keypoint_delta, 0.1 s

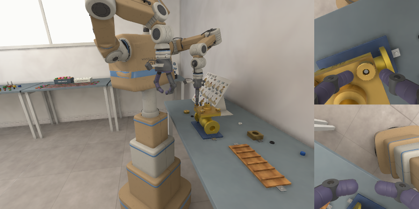R 23 188 656, 0 100 0, -61 0 79, 18, tips 0 -18 131, 0 17 131. L 232 329 937, 0 100 0, 21 0 98, 32, tips 0 24 146, 0 -25 146. Base. Camera 504, -2 34 94, 100 5 0

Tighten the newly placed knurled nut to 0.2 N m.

R500500500t500499500i500500500 L500501500479500496522500506t500500500i500500500 B500500500
